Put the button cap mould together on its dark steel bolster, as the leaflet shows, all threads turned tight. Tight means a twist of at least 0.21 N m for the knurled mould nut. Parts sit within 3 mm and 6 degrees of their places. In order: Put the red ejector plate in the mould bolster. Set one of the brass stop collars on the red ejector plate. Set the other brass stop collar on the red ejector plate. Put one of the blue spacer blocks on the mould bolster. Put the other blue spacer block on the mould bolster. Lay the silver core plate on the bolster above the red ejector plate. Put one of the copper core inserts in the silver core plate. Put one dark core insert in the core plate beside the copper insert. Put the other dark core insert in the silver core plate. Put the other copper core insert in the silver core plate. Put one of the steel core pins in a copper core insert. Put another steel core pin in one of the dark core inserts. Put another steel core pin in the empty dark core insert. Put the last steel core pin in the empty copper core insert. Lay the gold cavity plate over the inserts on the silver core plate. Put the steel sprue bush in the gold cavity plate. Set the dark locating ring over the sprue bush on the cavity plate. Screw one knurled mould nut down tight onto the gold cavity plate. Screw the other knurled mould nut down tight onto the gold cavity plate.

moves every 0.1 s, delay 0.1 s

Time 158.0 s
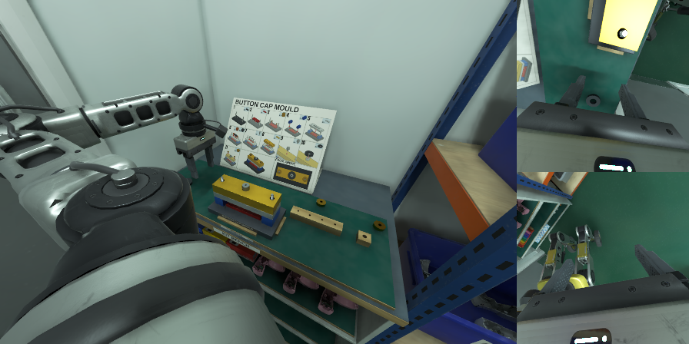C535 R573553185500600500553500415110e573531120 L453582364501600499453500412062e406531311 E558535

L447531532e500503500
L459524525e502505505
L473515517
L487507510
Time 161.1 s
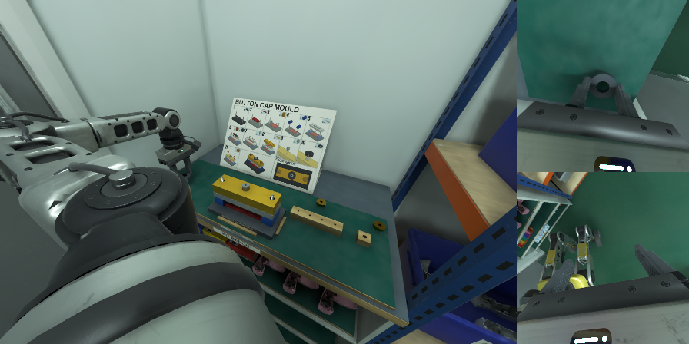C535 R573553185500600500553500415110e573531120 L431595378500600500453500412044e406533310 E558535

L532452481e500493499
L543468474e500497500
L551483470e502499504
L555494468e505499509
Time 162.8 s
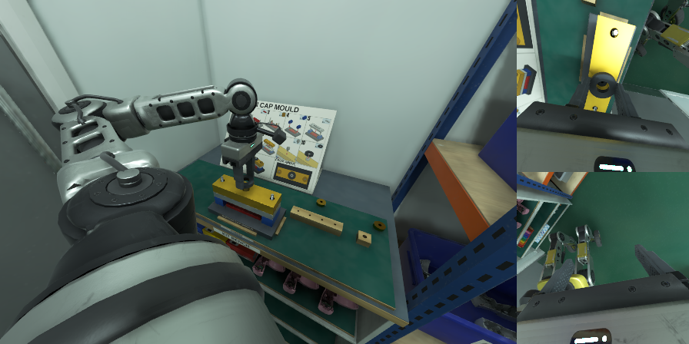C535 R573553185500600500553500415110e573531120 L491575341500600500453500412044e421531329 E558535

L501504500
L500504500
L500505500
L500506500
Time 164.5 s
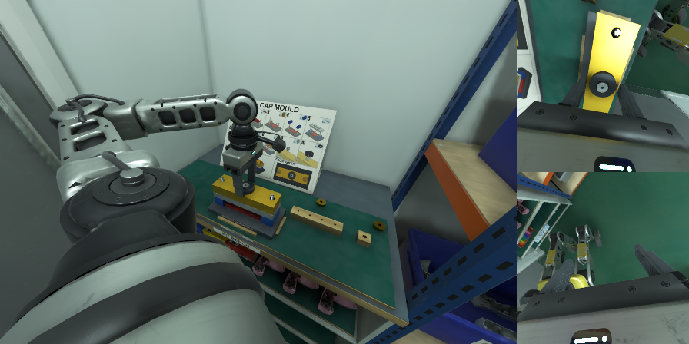C535 R573553185500600500553500415110e573531120 L491579342500600500453500412057e420531329 E558535

L517483498
L534490495
L552496492
L563501491
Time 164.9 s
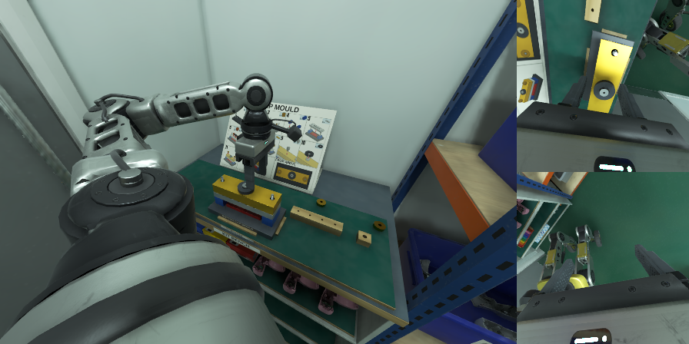C535 R573553185500600500553500415110e573531120 L502572340500600500453500412057e428532336 E558535

L567503490
L567507489500500500482e571508522
L566513489
L565519490
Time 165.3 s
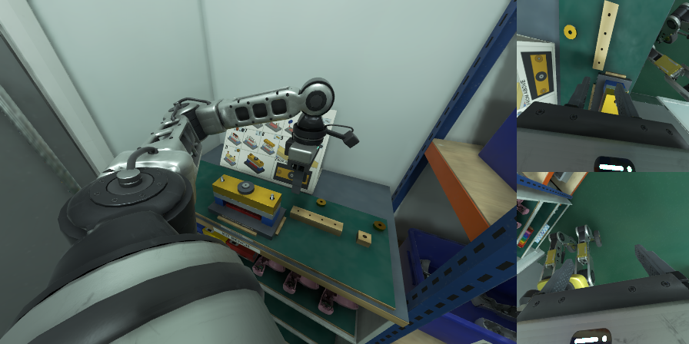C535 R573553185500600500553500415110e573531120 L530574335499600500453499412039e458537349 E558535

L564524490
L564525490
L565525490
L564525491
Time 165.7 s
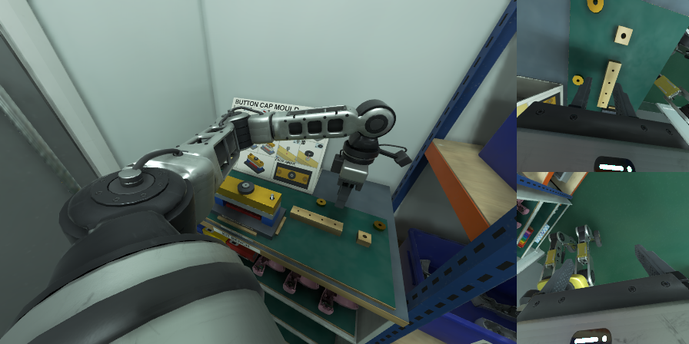C535 R573553185500600500553500415110e573531120 L558584331499600500453499412039e486541349 E558535

L563524491e554504478
L554519493e546502477
L538512495
L521507498
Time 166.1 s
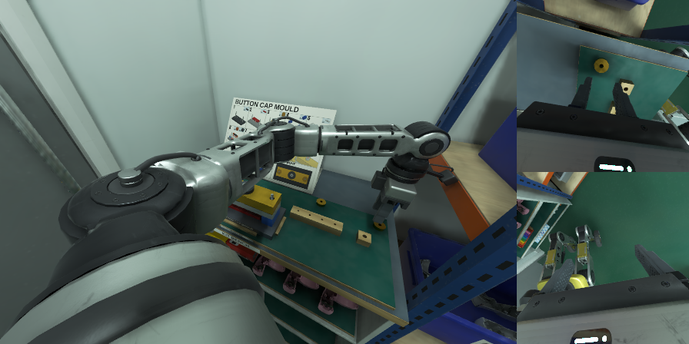C535 R573553185500600500553500415110e573531120 L582593327499600500453499412039e510544340 E558535

L508503500
L502501501
hold
hold
hold
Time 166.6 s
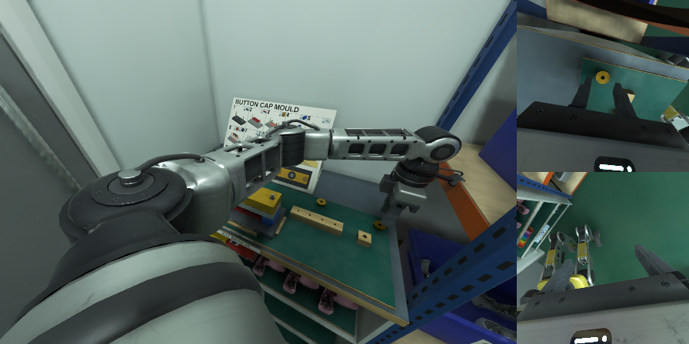C535 R573553185500600500553500415110e573531120 L586594327499600500453500412039e515544336 E558535

L500509500500500499505
L500519500
L500523500
L500520500
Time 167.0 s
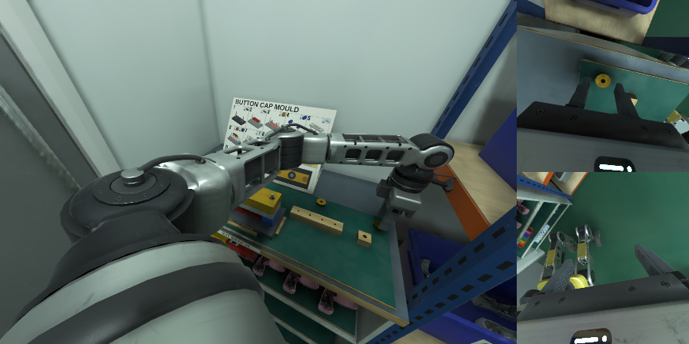C535 R573553185500600500553500415110e573531120 L586599327500600500453500412044e514546336 E558535

L500514500
L500508500
hold
hold
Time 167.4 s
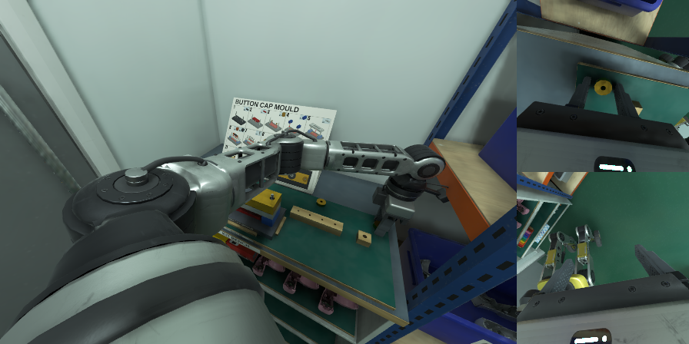C535 R573553185500600500553500415110e573531120 L586605327500600500453500412044e514549336 E558535

L500500500500500500460
L500500500500500500460
L500500500500500500465
hold
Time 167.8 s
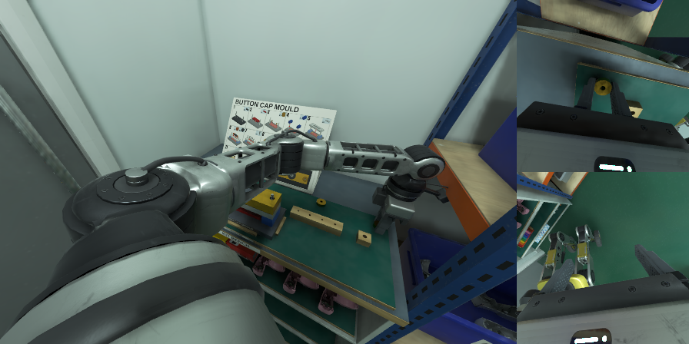C535 R573553185500600500553500415110e573531120 L586605327500600500453500412028e514549336 E558535

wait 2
L500487500
L500471500
L497452500500497500500
L492440500500491501500e496471506
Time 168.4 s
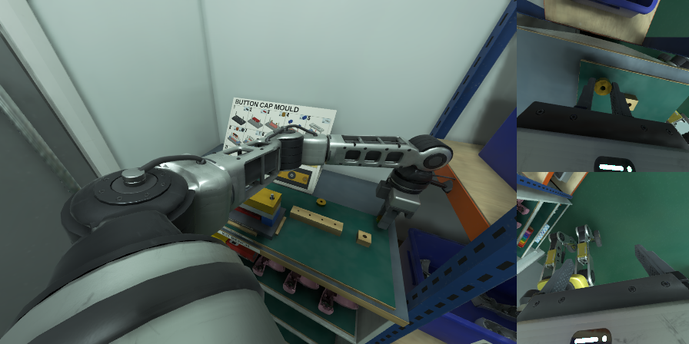C535 R573553185500600500553500415110e573531120 L585596327500600500453500412028e514547336 E558535

L481442501500477501500
L469453502500463500500
L461473503500454500500e468485519
L458489503499450500500e462489517
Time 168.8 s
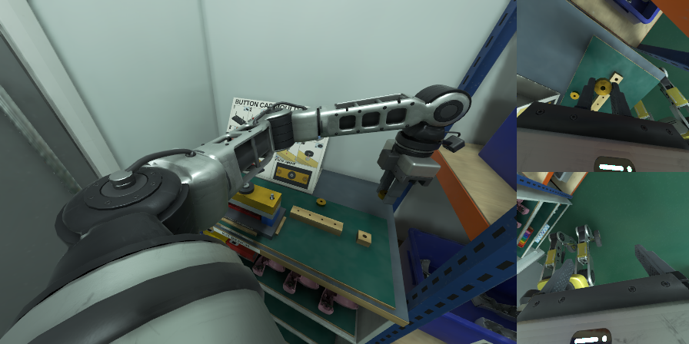C535 R573553185500600500553500415110e573531120 L576574327501600500492501400028e509537341 E558535

L458499503499449500500e461498516
L457502503499449501500e461503513
L457501503499449501500e461501511
L457501503500449500500
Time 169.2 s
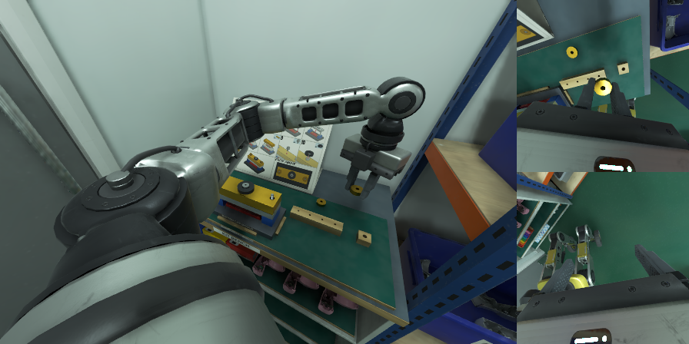C535 R573553185500600500553500415110e573531120 L557573329500600500562500422028e492535348 E558535

L458501502500449500500
L458501502499449500500
L458500503499448500500
L457500503499448501500
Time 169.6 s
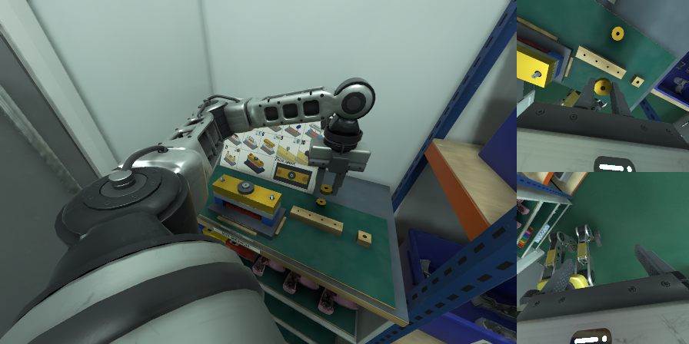C535 R573553185500600500553500415110e573531120 L539573330501600500599499486028e474535350 E558535

L458500503500449501500
L458500503500449501500
L458499503500450500500
L461500502500452500500
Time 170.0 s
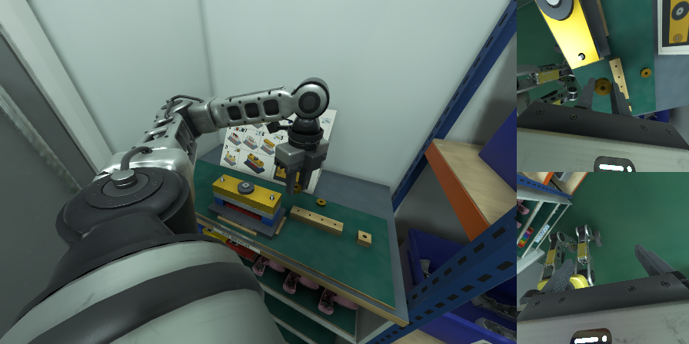C535 R573553185500600500553500415110e573531120 L521573331500600500581500558028e455535348 E558535

L470503502500463500500
L481505501499476500500
L491504500500489500500
L497501500500497500500
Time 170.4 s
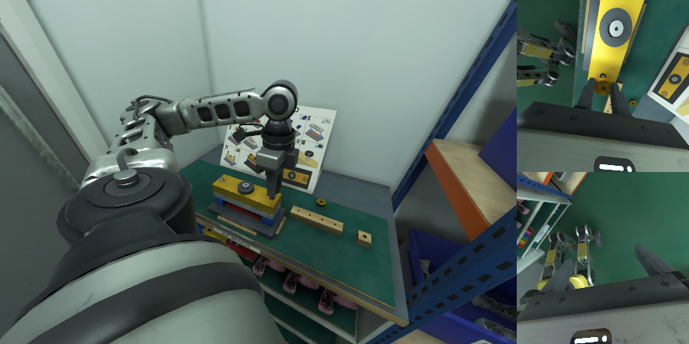C535 R573553185500600500553500415110e573531120 L509574332500600500545500589028e440534343 E558535

hold
hold
L500501501
L500503501
L500505500
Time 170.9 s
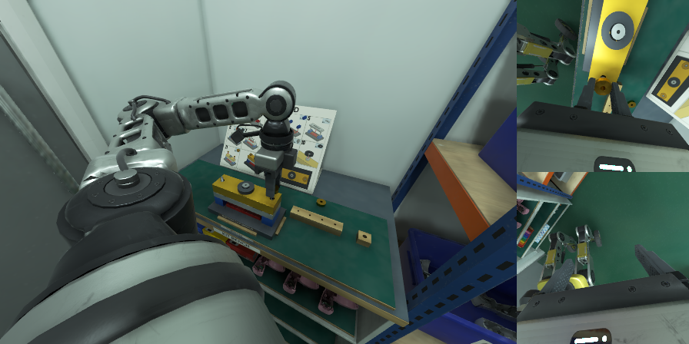C535 R573553185500600500553500415110e573531120 L509575332501600500545500590028e439534342 E558535

L500505500
L500508500
L499510500
L499507500
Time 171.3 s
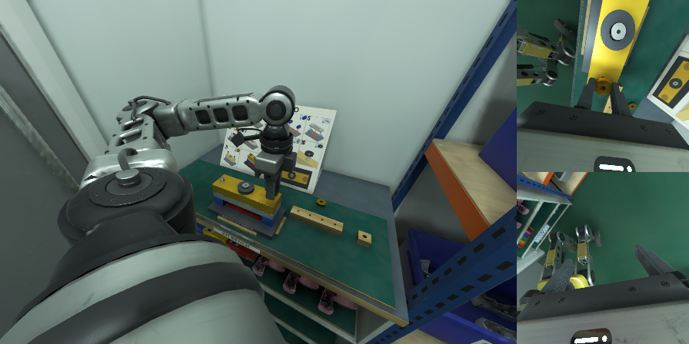C535 R573553185500600500553500415110e573531120 L509577332500600500545500589027e438534342 E558535

L500502500
hold
hold
L500500500500524501500
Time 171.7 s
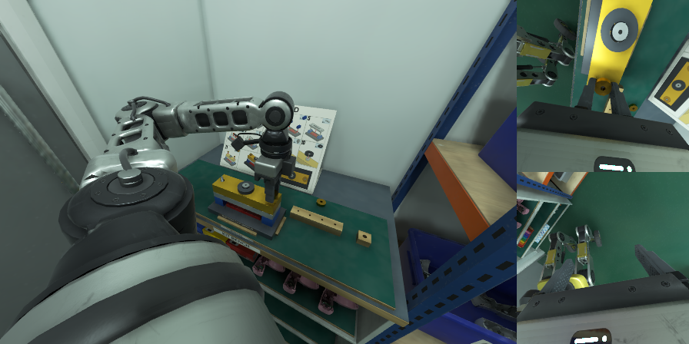C535 R573553185500600500553500415110e573531120 L509579332501600500545500589027e438534342 E558535

L500500500500548501500
L500500500500558500500
L500500500500559500500
L500500500500559500500
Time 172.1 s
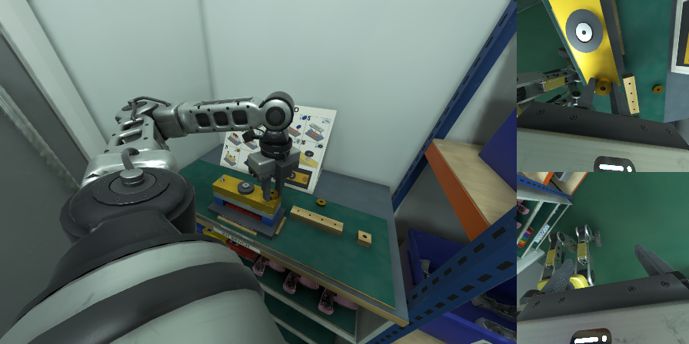C535 R573553185500600500553500415110e573531120 L509579332500600500591500542027e438534342 E558535

L500500500500559500500
L500500500500560500500
L500500500500560500500
L500500500500559500500
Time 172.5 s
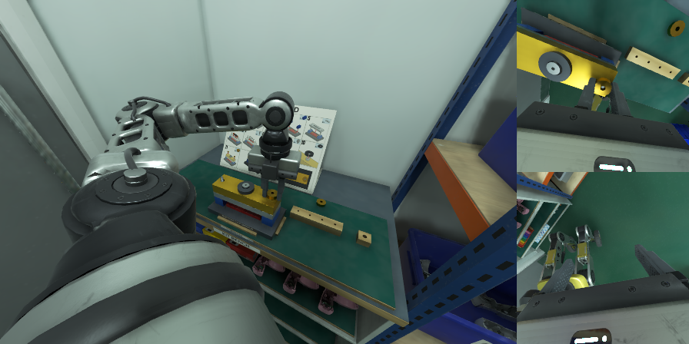C535 R573553185500600500553500415110e573531120 L509579332500600500590500457027e438534342 E558535

L500500501500559500500
L500500501500559500500
L500500501501559500500
L500500501500560500500
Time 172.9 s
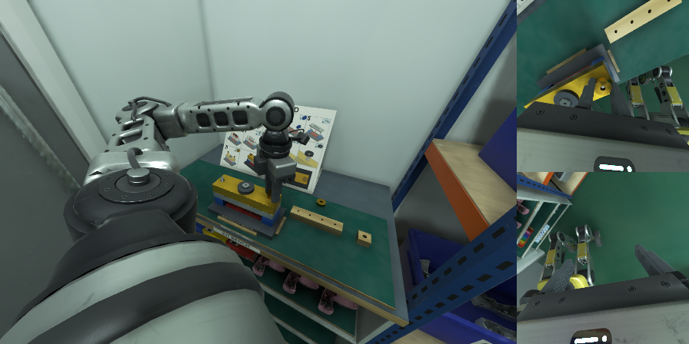C535 R573553185500600500553500415110e573531120 L509579332500600500525500403027e438534342 E558535

L500500501500560500500
L500500501500559500500
L500500501500559500500
L500500501500559500500
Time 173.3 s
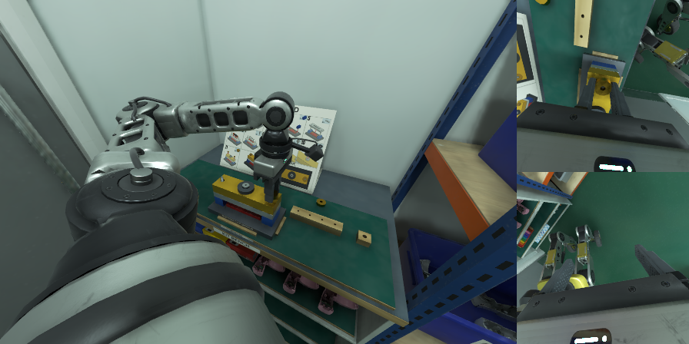C535 R573553185500600500553500415110e573531120 L509579332500600500441500419027e438534342 E558535

L500500501500560500500
L500500501500560500500
L500500501500559500500
L500500501500559500500
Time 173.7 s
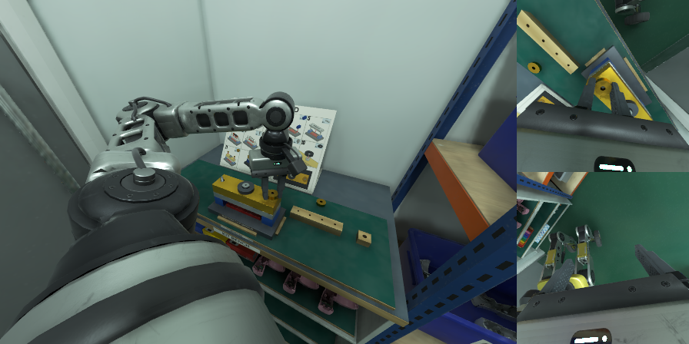C535 R573553185500600500553500415110e573531120 L509579332500600500400500494027e438534342 E558535

L500500501500559500500
L501500501500559500500
L501500501500560500500
L501500500500560500500
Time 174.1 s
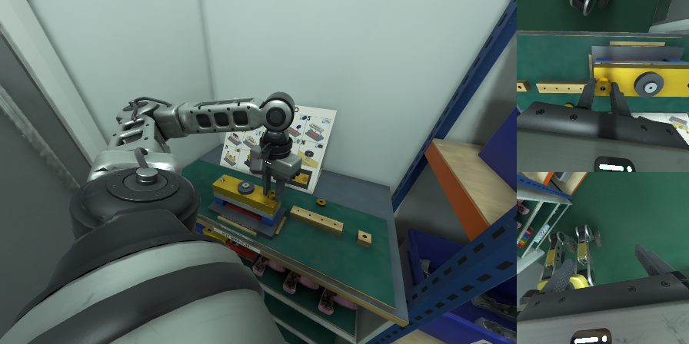C535 R573553185500600500553500415110e573531120 L509579332500600500431500573027e438534342 E558535

L500500500500555500500
L500500500500535500500
L500500501500513500500
hold
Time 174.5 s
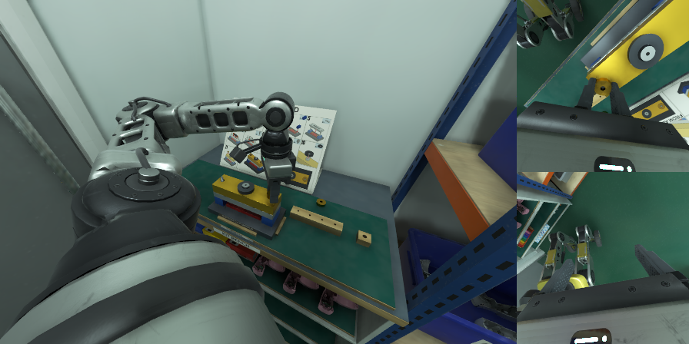C535 R573553185500600500553500415110e573531120 L509579332500600500489500599027e438534342 E558535

hold
L500500501500475500513
L500500501500451500500
L500500500500441500500
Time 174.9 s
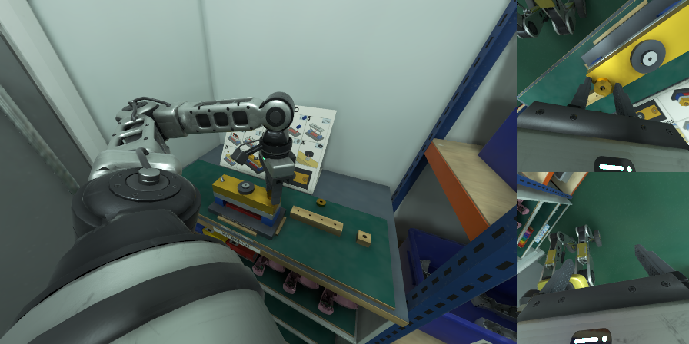C535 R573553185500600500553500415110e573531120 L509579332500600500465500594040e438534342 E558535

L500500500500440500500
L500500500500440500500
L500500500500440500500
L500500500500440500500
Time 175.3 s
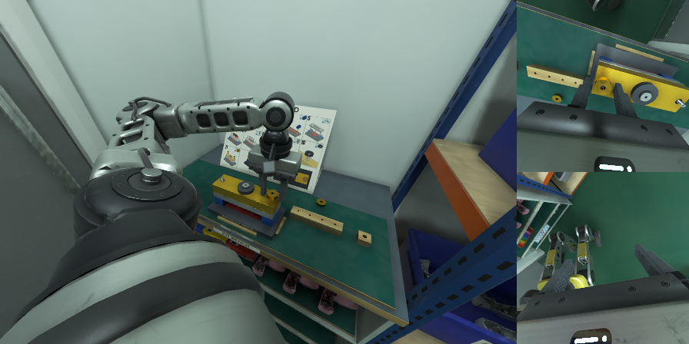C535 R573553185500600500553500415110e573531120 L509579332500600500405500533040e438534342 E558535

L499500500500440500500
L499500499500440500500
L500500499500440500500
L500500500500440500500
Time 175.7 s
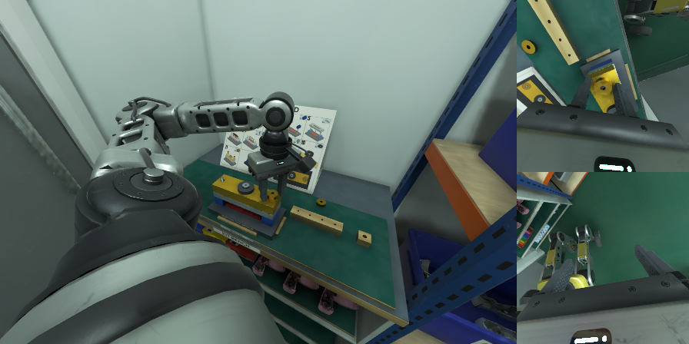C535 R573553185500600500553500415110e573531120 L509579332500600500415500447040e438534342 E558535

L500500500500440500500
L500500500500440500500
L500500500500440500500
L500500500500440500500
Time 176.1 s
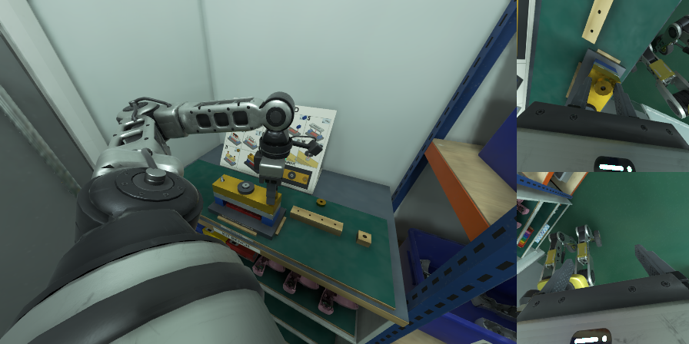C535 R573553185500600500553500415110e573531120 L509579332500600500488500401040e438534342 E558535

L500500500500440500500
L500500500500440500500
L500500500500440499500
L500500500500440499500
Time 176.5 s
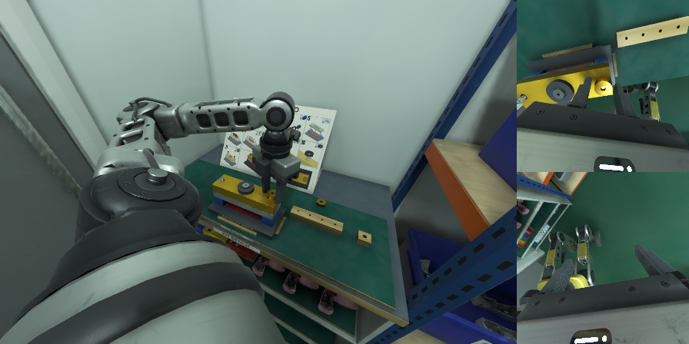C535 R573553185500600500553500415110e573531120 L509579332500600500569500428040e438535342 E558535

L500500500500440500500
L501500500500440500500
L501500500500440500500
L500500500500440500500
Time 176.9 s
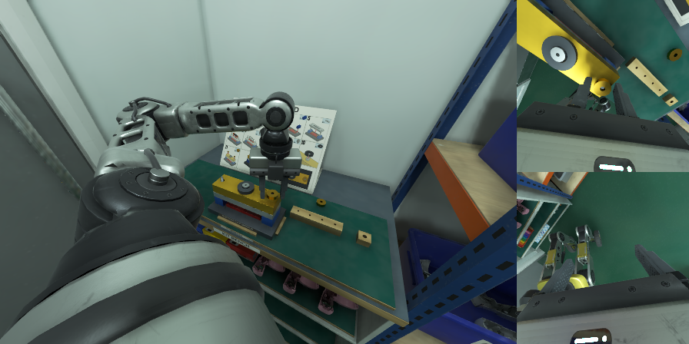C535 R573553185500600500553500415110e573531120 L509579332500600500600500508040e438534342 E558535

L500500500500448500460
L500500500500489500500
L501500500500533499500
L500500500500556500500
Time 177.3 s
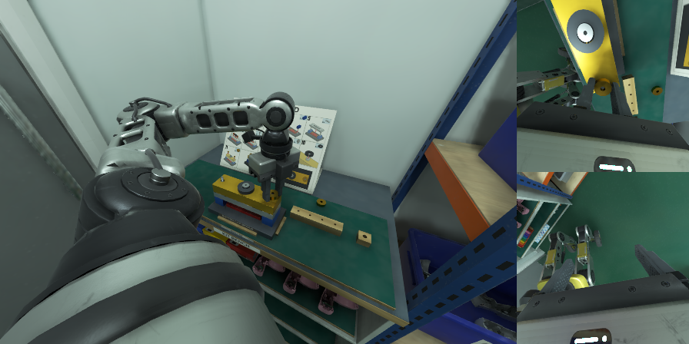C535 R573553185500600500553500415110e573531120 L509579332500600500588500547029e438535342 E558535

L500500500500560500500
L500500500500560500500
L500500500500560500500
L500500500500560500500
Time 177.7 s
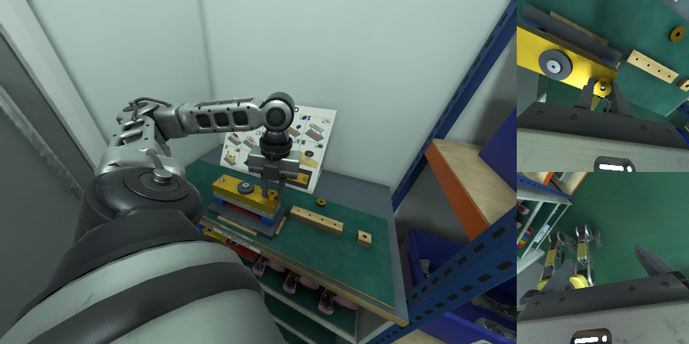C535 R573553185500600500553500415110e573531120 L509579332500600500592500462029e438535342 E558535

L500500500500560500500
L500500500500560500500
L500500500500560500500
L500500500500561500500
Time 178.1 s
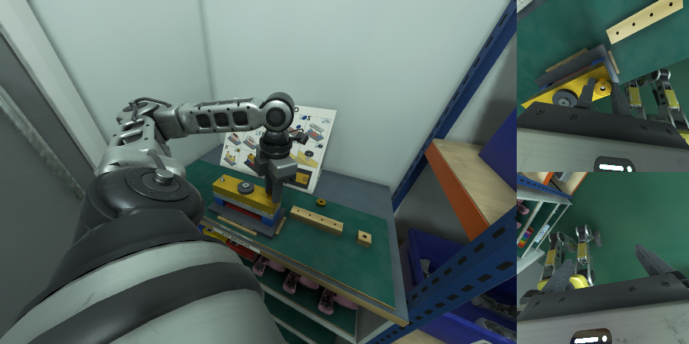C535 R573553185500600500553500415110e573531120 L509579332500600500529500404029e438535342 E558535

L500500500500560500500
L500500501500560500500
L500500501500560500500
L500500501500560500500
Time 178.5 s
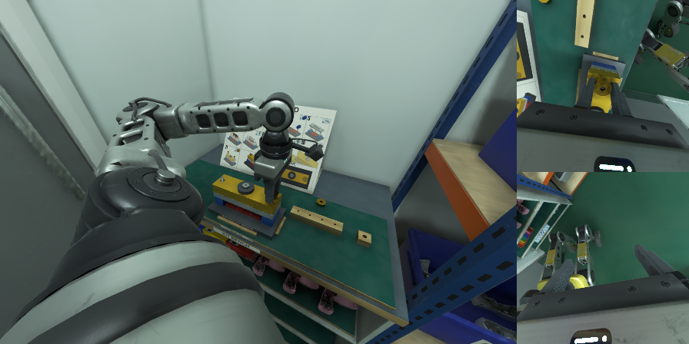C535 R573553185500600500553500415110e573531120 L509580332500600500443500418029e438535342 E558535

L500500501500560500500
L500500501500560500500
L500500501500560500500
L500500501501560500500
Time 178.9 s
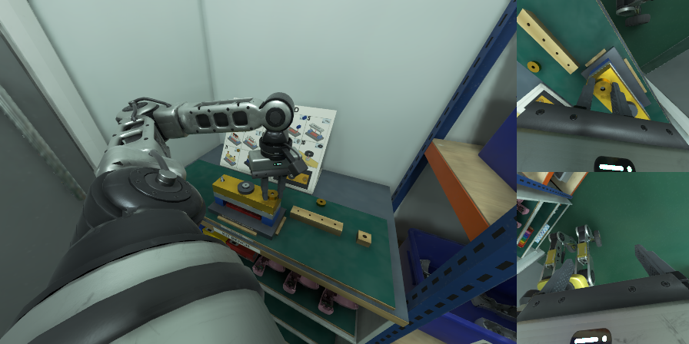C535 R573553185500600500553500415110e573531120 L509580332500600500400500492029e438535342 E558535

L500500501501560500500
L500500501500560500500
L500500501500560500500
L501500501501560500500
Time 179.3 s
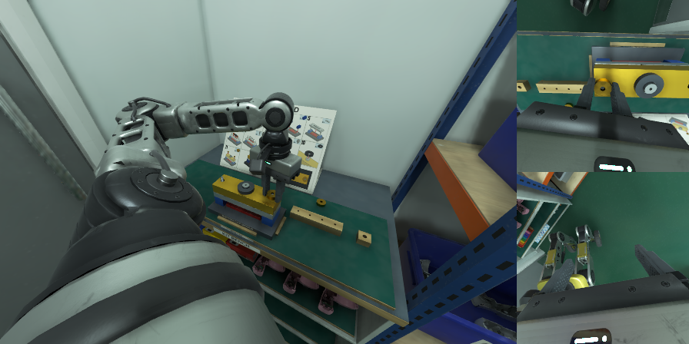C535 R573553185500600500553500415110e573531120 L509580332500600500431500572029e438534342 E558535

L501500501501556500500
L501500501500536500500
hold
hold
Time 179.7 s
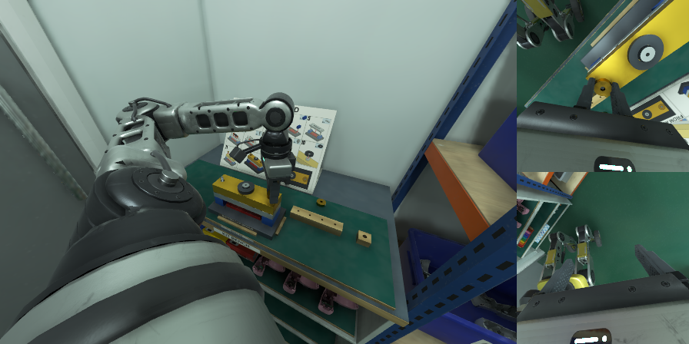C535 R573553185500600500553500415110e573531120 L509580332500600500489500599029e438535342 E558535

hold
L501500501501475500511
L501500501501451500500
L500500500500440500500
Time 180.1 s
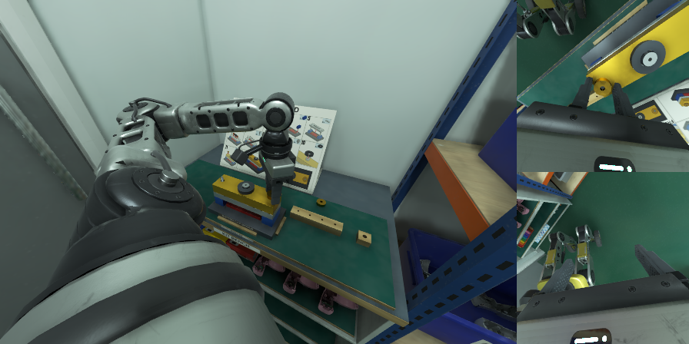C535 R573553185500600500553500415110e573531120 L509580332500600500466500594040e438535342 E558535

L500500499500440500500
L500500500500440500500
L500500500500440500500
L500500500500440500500
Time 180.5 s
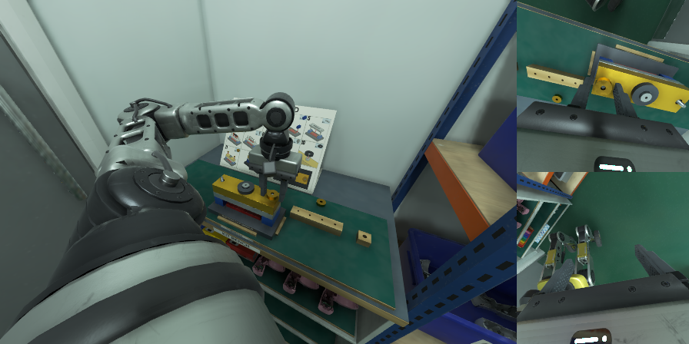C535 R573553185500600500553500415110e573531120 L509580332500600500405500532040e438535342 E558535

L500500500500440500500
L500500500500440500500
L500500500500440500500
L500500500500440500500
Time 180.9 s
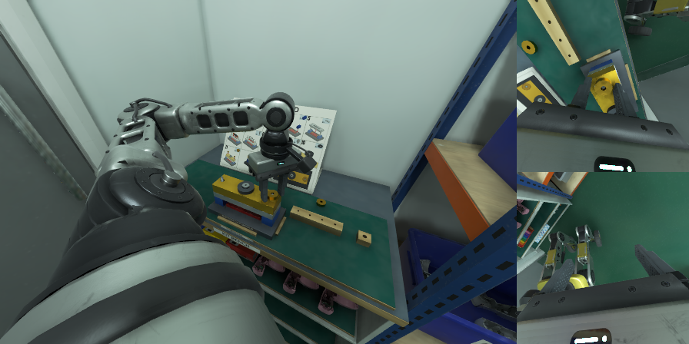C535 R573553185500600500553500415110e573531120 L509580332500600500415500447040e438535342 E558535

L500500500500440500500
L500500500500440500500
L499500500500440500500
L500500500500440500500
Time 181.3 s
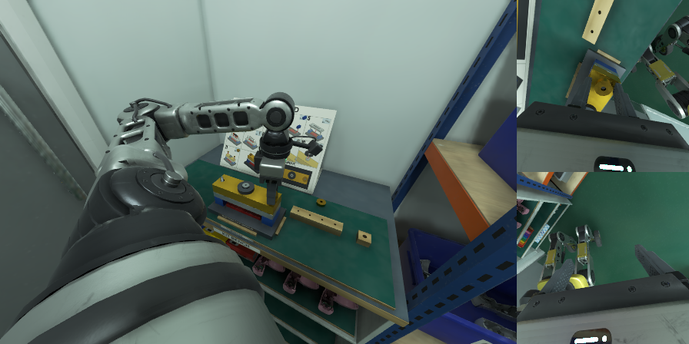C535 R573553185500600500553500415110e573531120 L509580332500600500488500401040e438535342 E558535

L500500499500440500500
L500500500500440500500
L500500500500440500500
L500500500500440500500
